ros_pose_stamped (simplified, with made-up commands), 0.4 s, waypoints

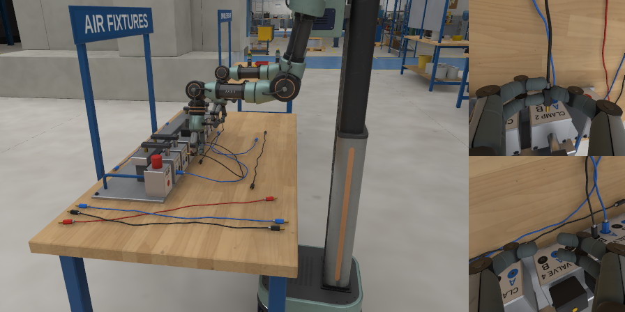R 476 -159 90, 4 29 -96, 16 94 30, 23, tips 0 -21 129, 12 20 131, -12 20 131. L 444 271 95, -2 24 -97, -7 97 24, 4, tips 0 12 129, 12 -8 131, -12 -10 131. Base. Camera 29 1460 584, 21 -91 -37, -98 -22 -1
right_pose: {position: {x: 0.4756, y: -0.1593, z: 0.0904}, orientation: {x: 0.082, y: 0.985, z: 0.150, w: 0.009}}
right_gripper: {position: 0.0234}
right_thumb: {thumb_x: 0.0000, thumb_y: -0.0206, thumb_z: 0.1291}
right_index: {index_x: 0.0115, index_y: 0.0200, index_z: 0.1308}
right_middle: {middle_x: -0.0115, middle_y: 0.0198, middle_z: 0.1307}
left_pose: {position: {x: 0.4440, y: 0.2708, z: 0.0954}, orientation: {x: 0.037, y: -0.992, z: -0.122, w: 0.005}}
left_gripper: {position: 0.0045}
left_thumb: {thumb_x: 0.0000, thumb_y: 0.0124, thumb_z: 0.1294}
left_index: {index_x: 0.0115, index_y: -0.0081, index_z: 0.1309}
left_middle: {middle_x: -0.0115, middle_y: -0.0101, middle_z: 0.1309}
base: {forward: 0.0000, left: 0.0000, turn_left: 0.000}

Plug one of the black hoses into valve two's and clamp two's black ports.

right_pose: {position: {x: 0.4755, y: -0.1591, z: 0.0905}, orientation: {x: 0.082, y: 0.985, z: 0.149, w: 0.009}}
right_gripper: {position: 0.0233}
right_thumb: {thumb_x: 0.0000, thumb_y: -0.0205, thumb_z: 0.1292}
right_index: {index_x: 0.0115, index_y: 0.0202, index_z: 0.1306}
right_middle: {middle_x: -0.0115, middle_y: 0.0204, middle_z: 0.1308}
left_pose: {position: {x: 0.4522, y: 0.2683, z: 0.0659}, orientation: {x: 0.037, y: -0.992, z: -0.122, w: 0.005}}
left_gripper: {position: 0.0000}
left_thumb: {thumb_x: 0.0000, thumb_y: -0.0126, thumb_z: 0.1082}
left_index: {index_x: 0.0115, index_y: 0.0136, index_z: 0.1155}
left_middle: {middle_x: -0.0115, middle_y: 0.0128, middle_z: 0.1148}
